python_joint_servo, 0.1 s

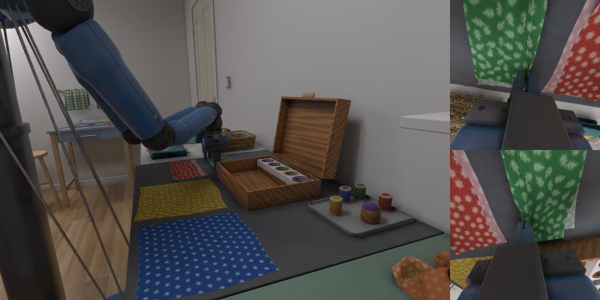R joints -35 31 72 -2 -102 -46, 528 85 23, 4 -1 -100, 98 -17 4, 2. L joints 4 20 89 0 -107 -104, 557 252 21, 3 0 -100, -98 17 -3, 11. Torso joints 660. Base. Camera 108 -828 332, 44 87 -24, 89 -46 -4
right.servo_j([-0.603, 0.536, 1.261, -0.029, -1.774, -0.803])
right.gripper.move(0.002)
left.servo_j([0.077, 0.349, 1.553, 0.003, -1.870, -1.818])
left.gripper.move(0.011)
torso.move(0.660)
base.move(0.000, 0.000, 0.000)

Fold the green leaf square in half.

right.gripper.move(0.030)
left.servo_j([0.077, 0.350, 1.557, 0.003, -1.876, -1.818])
left.gripper.move(0.030)
